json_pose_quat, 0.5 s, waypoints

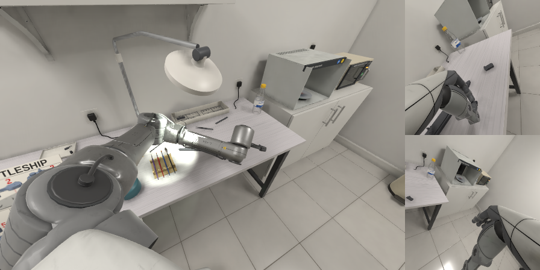R 603 -303 356, 0 0 -100, 100 0 0, 104, tips 9 -10 133, 25 112 135, 7 113 135, -11 113 131. L 668 176 40, 0 0 -100, -97 -25 0, 0, tips 18 -42 123, 19 -61 124, 7 -47 76, -11 -44 68. Base. Head 34 41. Camera 125 47 627, 62 43 -66, 57 -82 0
{"right": {"position": [0.603, -0.303, 0.356], "rotation": [0.001, -0.707, -0.707, 0.001], "gripper": 0.104, "thumb": [0.009, -0.010, 0.133], "index": [0.025, 0.112, 0.135], "middle": [0.007, 0.113, 0.135], "ring": [-0.011, 0.113, 0.131]}, "left": {"position": [0.668, 0.176, 0.040], "rotation": [0.000, -0.791, 0.612, 0.000], "gripper": 0.000, "thumb": [0.018, -0.042, 0.123], "index": [0.019, -0.061, 0.124], "middle": [0.007, -0.047, 0.076], "ring": [-0.011, -0.044, 0.068]}, "base": [0.000, 0.000, 0.000], "head": [0.602, 0.720]}

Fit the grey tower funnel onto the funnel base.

{"left": {"position": [0.672, 0.198, 0.075], "rotation": [-0.001, -0.663, 0.748, 0.002], "thumb": [0.018, -0.044, 0.122], "index": [0.019, -0.058, 0.123], "middle": [0.006, -0.047, 0.076]}}
